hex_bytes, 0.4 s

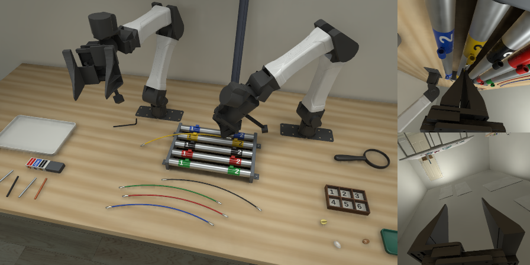R -269 414 537, -2 -9 -100, 100 -6 -1, 75. L 82 715 684, -58 81 12, -19 1 -98, 2. Camera 775, -1 71 70, 100 1 0

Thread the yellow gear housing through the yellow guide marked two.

80080080080080080000084280F7D68057F37FBFFF
